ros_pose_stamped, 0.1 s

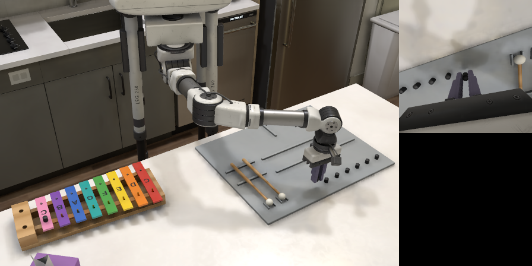R 694 406 52, 1 -1 -100, 30 -95 2, 13. Base. Camera 1746 -129 1041, -80 11 -59, 14 99 0
pose: {position: {x: 0.6940, y: 0.4060, z: 0.0521}, orientation: {x: 0.988, y: 0.151, z: 0.004, w: 0.008}}
gripper: {position: 0.0131}
base: {forward: 0.0000, left: 0.0000, turn_left: 0.000}

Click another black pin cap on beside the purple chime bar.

pose: {position: {x: 0.6940, y: 0.4060, z: 0.0577}, orientation: {x: 0.988, y: 0.151, z: 0.003, w: 0.008}}
gripper: {position: 0.0000}
